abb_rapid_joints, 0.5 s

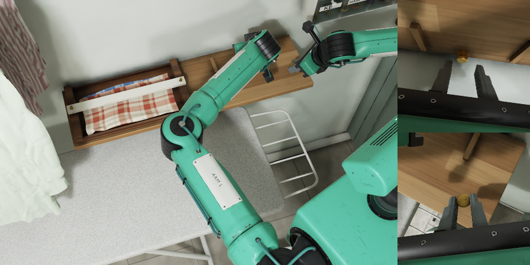R joints 84 66 -89 126 -119 66 50, 562 -267 1027, 52 15 -84, 27 -96 -1, 21. L joints 88 -2 -94 73 -124 66 63, 704 -186 1027, 58 -22 -79, 36 93 1, 37. Torso joints 674. Base. Camera -41 532 2311, 40 -29 -87, -59 -81 0
T_ROB_R: MoveAbsJ [84.4,66.2,-88.7,126.4,-118.5,65.6,50.1], vmax, fine, tool0;
T_ROB_R: g_MoveTo 20.7;
T_ROB_L: MoveAbsJ [88.3,-2.4,-94.0,73.3,-124.5,65.8,63.1], vmax, fine, tool0;
T_ROB_L: g_MoveTo 36.9;
Set_torso [674.0];
Set_base [0.0,0.0,0.0];

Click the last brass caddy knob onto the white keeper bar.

T_ROB_R: MoveAbsJ [84.3,66.7,-88.6,127.1,-118.6,65.9,50.7], vmax, fine, tool0;
T_ROB_R: g_MoveTo 0.0;
T_ROB_L: MoveAbsJ [88.5,-3.4,-94.3,72.8,-125.4,66.9,65.1], vmax, fine, tool0;
Set_base [0.0,0.1,0.0];
